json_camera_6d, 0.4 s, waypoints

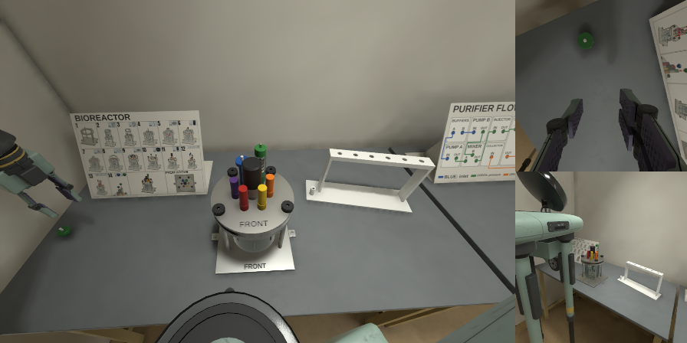R -519 84 504, 1 71 70, 31 -67 67, 44. Base. Head -21 45. Camera 1351, 0 -71 -70
{"arm": {"position": [-0.519, 0.084, 0.504], "rotation": [-0.950, -0.214, 0.226, 0.311, -0.671, 0.673], "gripper": 0.044}, "base": [0.000, 0.000, 0.000], "head": [-0.361, 0.778]}

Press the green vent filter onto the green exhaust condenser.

{"arm": {"position": [-0.611, 0.137, 0.551], "rotation": [-0.948, -0.225, 0.224, 0.317, -0.668, 0.673], "gripper": 0.044}, "base": [0.000, 0.000, 0.000], "head": [-0.360, 0.778]}
